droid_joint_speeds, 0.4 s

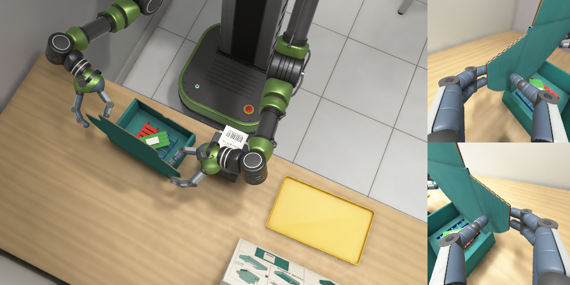R joints 17 21 89 75 -99 33, 696 -195 146, 76 52 -38, 56 -83 0, 35, tips 0 -27 145, 12 25 147, -12 26 146. L joints 7 31 73 75 -101 26, 731 91 147, 62 -69 -37, -74 -67 0, 36, tips 0 27 145, 12 -25 146, -12 -26 146. Torso joints 588. Base. Camera 1026 327 1489, -30 -12 -95, -43 90 2

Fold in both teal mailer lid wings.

[-0.01, -0.12, 0.17, -0.05, 0.14, 0.09, 0.83, 0.000, 0.010, 0.000, 0.000, -0.014, 0.000, 0.000, -0.014, 0.000, -0.01, -0.12, 0.20, -0.02, 0.10, 0.12, 0.81, 0.000, -0.012, 0.000, 0.000, 0.010, -0.001, 0.000, 0.014, 0.000, 0.000, 0.000, 0.000, 0.000]
